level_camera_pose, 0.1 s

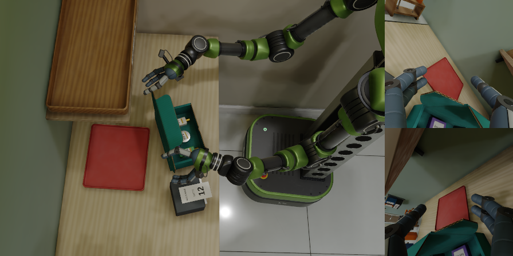R -84 1402 710, -81 41 -41, -4 67 75, 82, tips 0 -50 145, 12 49 147, -12 48 147. L 9 1404 401, -90 41 -11, -38 -67 64, 79, tips 0 49 145, 12 -47 146, -12 -47 147. Base. Camera 2468, 5 93 36, 100 -6 0
R479851428419541459496567575082t500500500i500500500m500500500 L502851350410541489462433564079t500500500i500500500m500500500 B500500500

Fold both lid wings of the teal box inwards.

R479851423421546460499565576080t500501501 L500851354412546489458435564080
